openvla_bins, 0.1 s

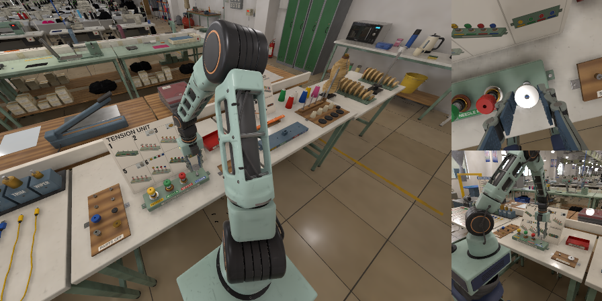R -150 76 790, 0 69 72, 83 -40 38, 41. Base. Camera 725, 0 -70 -71

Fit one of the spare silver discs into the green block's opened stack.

128 133 133 128 128 128 70 128 128 128
